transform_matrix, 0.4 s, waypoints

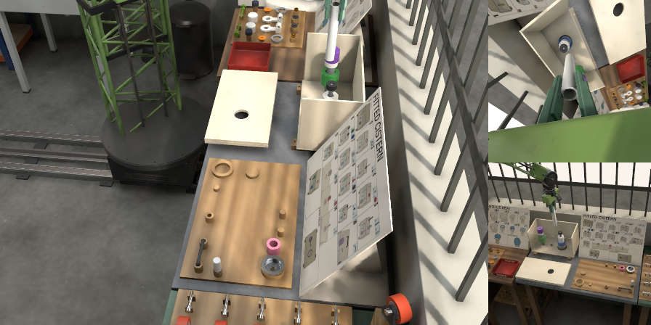R 881 151 1148, 0 0 -100, -84 -54 0, 21. Base. Camera 1702 -682 1819, -58 40 -71, 58 82 -2
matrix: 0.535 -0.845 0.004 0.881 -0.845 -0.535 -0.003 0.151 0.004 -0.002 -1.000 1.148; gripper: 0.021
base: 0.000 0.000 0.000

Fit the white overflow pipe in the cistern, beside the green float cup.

matrix: 0.535 -0.845 -0.001 0.847 -0.845 -0.535 0.000 0.200 0.000 0.001 -1.000 1.094; gripper: 0.011
